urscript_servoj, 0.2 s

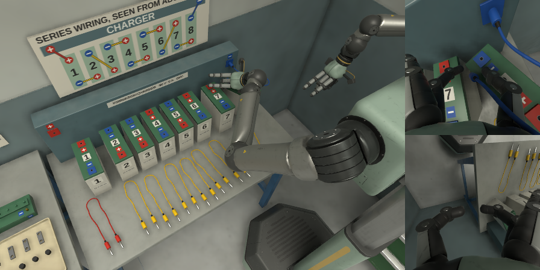R joints 84 67 -92 123 -69 4 56, 426 -232 985, 1 32 -95, 0 95 32, 26, tips 0 -23 129, 23 103 129, 0 21 131, -23 103 129. L joints 37 18 -51 88 -8 -69 126, 709 62 933, 72 2 -70, -28 -91 -32, 34, tips 0 27 145, 23 -101 131, 0 -25 147, -23 -102 129. Torso joints 813. Base. Camera -62 697 1918, 48 -31 -82, -52 -86 2
servoj([1.4713, 1.1689, -1.6115, 2.1508, -1.2021, 0.0676, 0.9762]) # right
rq_move(202) # right
set_thumb([0.000, -0.023, 0.129]) # right
set_index([0.023, 0.103, 0.129]) # right
set_middle([0.000, 0.021, 0.131]) # right
set_ring([-0.023, 0.103, 0.129]) # right
servoj([0.6455, 0.3060, -0.8930, 1.5347, -0.1455, -1.2085, 2.1974]) # left
rq_move(186) # left
set_thumb([0.000, 0.027, 0.145]) # left
set_index([0.023, -0.101, 0.131]) # left
set_middle([0.000, -0.025, 0.147]) # left
set_ring([-0.023, -0.102, 0.129]) # left
set_torso([0.813])
set_base([0.000, 0.000, 0.0000])

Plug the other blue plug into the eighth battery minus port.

servoj([1.4700, 1.1680, -1.6123, 2.1500, -1.2008, 0.0660, 0.9757]) # right
rq_move(203) # right
set_index([0.023, 0.102, 0.129]) # right
set_middle([0.000, 0.020, 0.130]) # right
servoj([0.6745, 0.4156, -1.0687, 1.5925, 0.0196, -1.0799, 2.2412]) # left
rq_move(187) # left
set_thumb([0.000, 0.026, 0.145]) # left
set_index([0.023, -0.103, 0.128]) # left
set_ring([-0.023, -0.103, 0.129]) # left
set_base([0.000, 0.000, -0.0002])
